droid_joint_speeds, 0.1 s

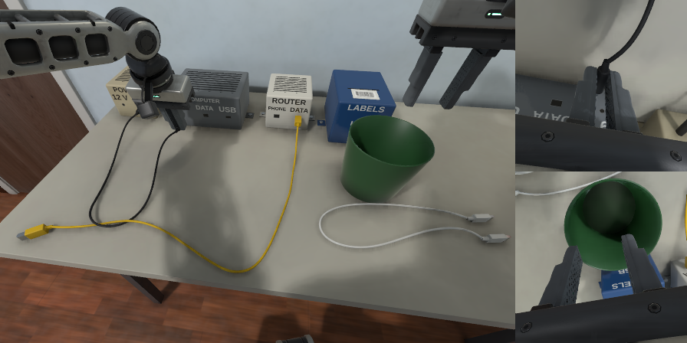R joints 139 63 -120 109 -66 97 -122, 380 -300 1012, 0 0 -100, 28 96 0, 41. L joints 100 19 -109 68 97 -67 31, 594 97 858, 23 -8 -97, 30 96 0, 11. Torso joints 315. Base. Head -9 47. Camera 118 -12 1187, 67 -11 -74, -16 -99 0

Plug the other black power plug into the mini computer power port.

[0.00, -0.01, 0.00, -0.01, 0.00, 0.00, 0.00, 0.63, 0.03, -0.22, -0.28, -0.39, 0.31, 0.18, -0.24, 1.00, -0.001, 0.000, 0.000, 0.00, 0.00, 0.00]
